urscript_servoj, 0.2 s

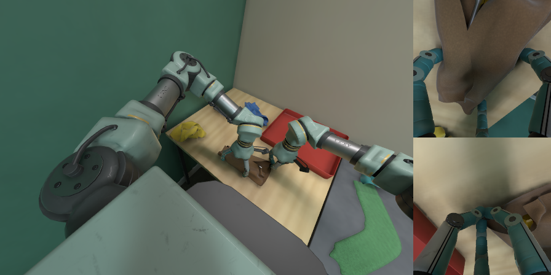R joints 82 8 -102 78 -122 90 100, 522 3 18, 0 -1 -100, -56 83 0, 1, tips 0 -1 147, 3 8 147, -13 6 144. L joints 93 31 -121 113 -121 74 -60, 429 146 18, 1 0 -100, -55 -83 -1, 121, tips 0 69 147, 59 -34 147, -59 -34 147. Torso joints 361. Base. Camera 86 50 590, 49 41 -77, 64 -77 0
servoj([1.4345, 0.1449, -1.7821, 1.3571, -2.1277, 1.5746, 1.7503]) # right
rq_move(254) # right
set_thumb([0.000, -0.001, 0.147]) # right
set_index([0.003, 0.008, 0.147]) # right
set_middle([-0.013, 0.006, 0.144]) # right
servoj([1.6315, 0.5435, -2.1039, 1.9792, -2.1042, 1.2895, -1.0469]) # left
rq_move(38) # left
set_thumb([0.000, 0.069, 0.147]) # left
set_index([0.059, -0.034, 0.147]) # left
set_middle([-0.059, -0.034, 0.147]) # left
set_torso([0.361])
set_base([0.000, 0.000, 0.0000])

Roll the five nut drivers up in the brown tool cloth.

servoj([1.4342, 0.1445, -1.7824, 1.3562, -2.1279, 1.5745, 1.7502]) # right
rq_move(251) # right
set_thumb([0.000, 0.010, 0.141]) # right
set_index([-0.009, -0.005, 0.138]) # right
set_middle([-0.006, 0.003, 0.140]) # right
servoj([1.6304, 0.5432, -2.1043, 1.9852, -2.1090, 1.2907, -1.0391]) # left
rq_move(69) # left
set_thumb([0.000, 0.064, 0.147]) # left
set_index([0.049, -0.028, 0.147]) # left
set_middle([-0.049, -0.028, 0.147]) # left
